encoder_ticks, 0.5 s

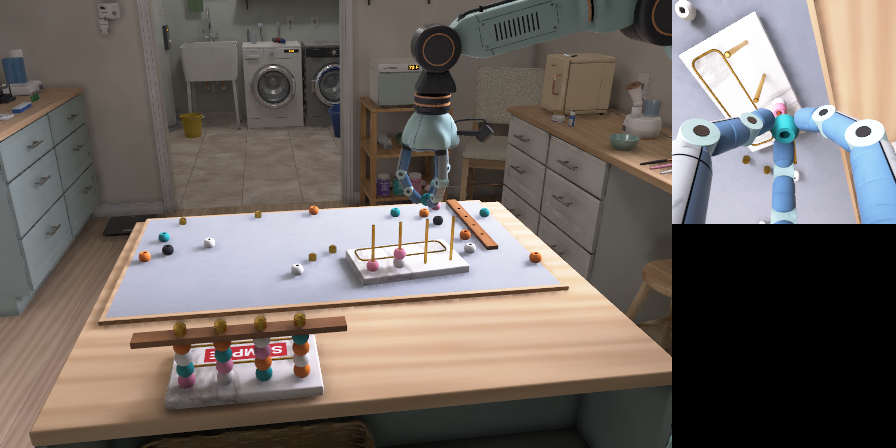R joints 17 46 55 2 75 -49, 620 -189 171, 0 0 -100, 85 53 0, 18, tips 0 -17 146, 15 9 147, -14 8 147. Torso joints 317. Base. Camera 1043 687 516, -26 -89 -38, -96 28 -1
2243,2572,2670,2065,2899,1486,18,0,-17,146,15,9,147,-14,8,147,317,0,0,2048

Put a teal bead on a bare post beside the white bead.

2243,2571,2673,2065,2898,1486,3,0,-12,144,9,6,144,-8,5,144,317,5,-70,2091
